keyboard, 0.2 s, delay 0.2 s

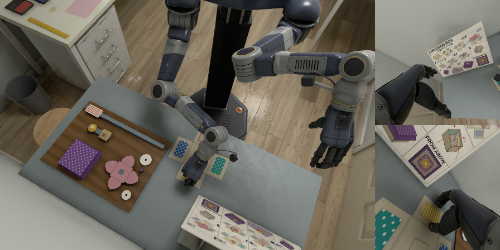R 26 996 253, -24 97 10, -42 -1 -91, 49, tips 15 16 125, 24 81 126, 6 78 126, -10 41 61, -22 40 56. L 364 640 250, 0 100 0, 14 0 99, 96, tips 15 12 123, 21 -106 124, 4 -106 125, -13 -107 122, -28 -104 102. Base. Camera 1020, 1 90 44, 100 -1 0

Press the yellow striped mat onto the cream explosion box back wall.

R> d2 f1 w7 k2 l3 x1 middle 0 -1 0 ring 0 -1 1
